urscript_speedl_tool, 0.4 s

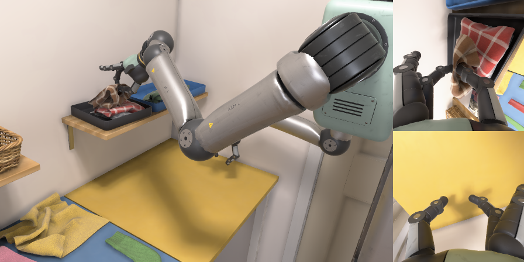R 156 635 1186, -16 98 14, -75 -21 63, 41, tips 0 -30 145, 23 103 129, 0 28 146, -23 103 129. L -226 339 1074, -58 72 38, 59 69 -41, 1, tips 0 4 143, 23 -78 145, 0 -16 145, -23 -85 143. Base. Camera 1549, 3 41 91, 100 -8 0

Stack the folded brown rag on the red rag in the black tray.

speedl(in_tool([0.000, 0.000, 0.000, 0.00, 0.00, 0.00]), a=5) # right
rq_move(173) # right
set_thumb([0.000, 0.000, 0.000]) # right
set_index([0.000, 0.000, 0.000]) # right
set_middle([0.000, 0.000, 0.000]) # right
set_ring([0.000, 0.000, 0.000]) # right
speedl(in_tool([-0.001, 0.046, 0.001, -0.22, 0.01, 0.00]), a=5) # left
rq_move(255) # left
set_thumb([0.000, 0.000, 0.000]) # left
set_index([0.000, 0.000, 0.000]) # left
set_middle([0.000, 0.000, 0.000]) # left
set_ring([0.000, 0.000, 0.000]) # left
set_base([0.000, 0.000, 0.000])
